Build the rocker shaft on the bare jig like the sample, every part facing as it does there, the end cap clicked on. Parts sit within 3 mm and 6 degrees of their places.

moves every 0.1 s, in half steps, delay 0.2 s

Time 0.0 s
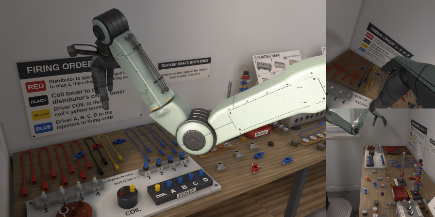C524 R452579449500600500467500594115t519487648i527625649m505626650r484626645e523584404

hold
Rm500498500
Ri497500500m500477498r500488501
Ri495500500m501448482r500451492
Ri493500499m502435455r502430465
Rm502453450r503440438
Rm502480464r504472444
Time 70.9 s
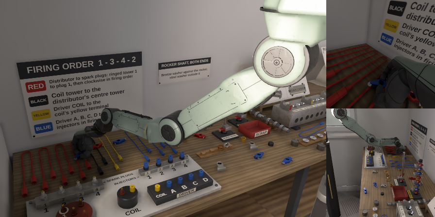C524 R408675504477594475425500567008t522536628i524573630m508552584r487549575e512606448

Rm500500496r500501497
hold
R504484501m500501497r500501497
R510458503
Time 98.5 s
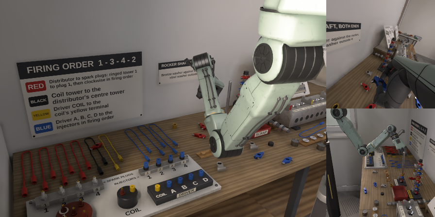C524 R552620553482594528584500554009t522536629i524573631m508554576r487552568e556622452

R500470500e501470498
R500456500e500458500
R500448500e499454504
R500448500e499454504
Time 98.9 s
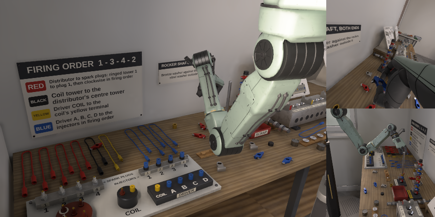C524 R552615553482594528584500554009t522536629i524573631m508554576r487552568e556616452

R500454500e499458502
R500460500e500460500
R500460500e501460498
R500462500e501460496
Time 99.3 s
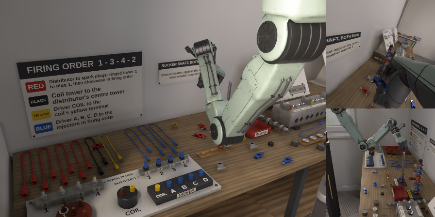C524 R552605553482594528584500554009t522536629i524573631m508554576r487552568e556607453

R500472500e502466492
hold
hold
hold
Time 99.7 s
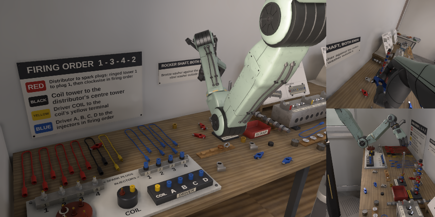C524 R552598553482594528584500554009t522536629i524573631m508554576r487552568e556599452

hold
hold
R518498501500510500500
R541496504500520500500
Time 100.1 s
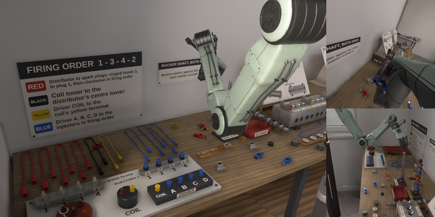C524 R552598553482594528584500554009t522536629i524573631m508554576r487552568e556600452

R557496506500528500500
R566496509500534500500
R568498510500534500500
R568498510500534500500
